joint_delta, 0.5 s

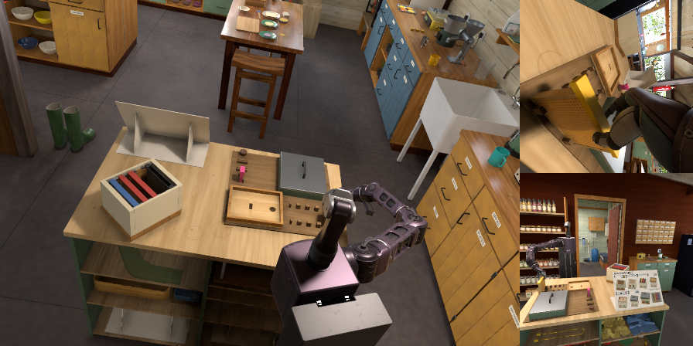R joints 71 70 -88 70 132 -42 -107, 550 -405 130, 48 -15 -86, 30 95 0, 17, tips 13 19 104, 12 60 106, 6 36 62, -8 33 56, -17 33 50. Torso joints 760. Base. Camera -492 464 1327, 69 -31 -65, -27 -95 17

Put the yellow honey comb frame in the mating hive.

R501500500500500499501483t501516496i502481495m500500497r500500498l500500498 B500500500
